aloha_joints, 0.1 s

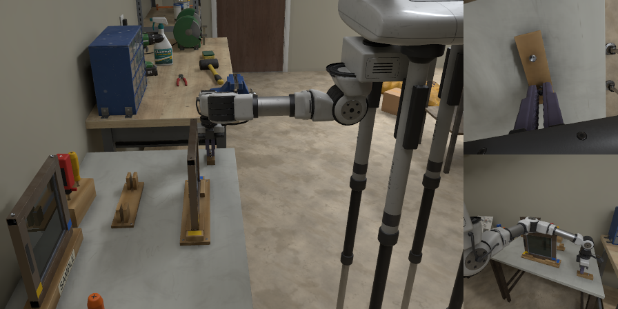R joints -2 90 106 90 90 75 2, 649 -364 42, 0 1 -100, -100 0 0, 8. Torso joints 671. Base. Camera 630 1258 852, -4 -89 -45, -100 5 -1
[-0.038, 1.571, 1.842, 1.573, 1.570, 1.307, 0.034, 0.07, 0.671, 0.000, 0.000, 0.000]

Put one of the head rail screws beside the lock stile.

[-0.062, 1.611, 1.811, 1.613, 1.538, 1.336, 0.044, 0.00, 0.671, 0.000, 0.000, 0.000]
